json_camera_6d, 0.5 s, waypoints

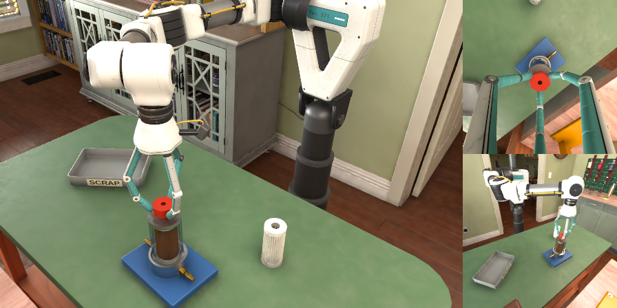R -135 103 820, -3 83 56, -42 50 -75, 38, tips 0 -25 199, 22 14 199, -22 13 199. Camera 744, 2 -83 -56
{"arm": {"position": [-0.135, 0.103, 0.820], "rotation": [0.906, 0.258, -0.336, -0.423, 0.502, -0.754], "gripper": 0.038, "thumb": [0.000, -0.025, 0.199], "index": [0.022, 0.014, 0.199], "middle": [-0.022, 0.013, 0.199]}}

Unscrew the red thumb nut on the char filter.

{"arm": {"position": [-0.134, 0.103, 0.821], "rotation": [0.873, 0.290, -0.392, -0.487, 0.482, -0.728], "gripper": 0.041, "thumb": [0.000, -0.026, 0.199], "index": [0.024, 0.015, 0.200], "middle": [-0.023, 0.013, 0.199]}}
